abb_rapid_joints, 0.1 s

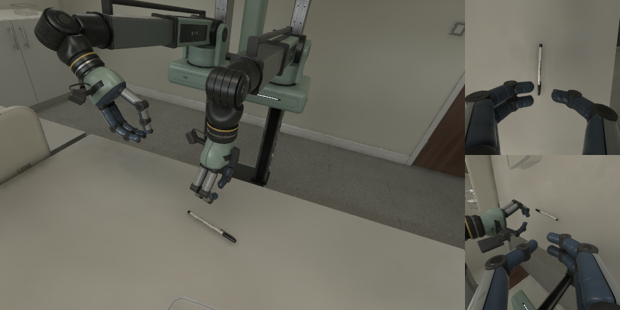R joints 3 95 228 45 -96 88, 696 -36 213, 0 71 -71, 5 -71 -71, 14, tips 0 -16 145, 12 15 147, -12 15 146. L joints -2 92 231 0 -92 -13, 701 150 112, 0 0 -100, -97 26 0, 24, tips 0 21 130, 12 -20 131, -12 -20 131. Torso joints 572. Camera 1103 271 502, -81 -19 -56, -31 94 13
T_ROB_R: MoveAbsJ [3.4,94.8,228.0,45.2,-95.7,88.1], vmax, fine, tool0;
T_ROB_R: g_MoveTo 13.8;
T_ROB_R: Set_thumb [0.0,-16.0,145.4];
T_ROB_R: Set_index [11.5,15.1,146.5];
T_ROB_R: Set_middle [-11.5,14.7,146.4];
T_ROB_L: MoveAbsJ [-1.8,92.2,231.4,-0.3,-92.2,-13.3], vmax, fine, tool0;
T_ROB_L: g_MoveTo 24.1;
T_ROB_L: Set_thumb [0.0,21.4,129.8];
T_ROB_L: Set_index [11.5,-19.7,130.7];
T_ROB_L: Set_middle [-11.5,-20.0,130.6];
Set_torso [572.4];

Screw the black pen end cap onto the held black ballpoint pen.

Stop;
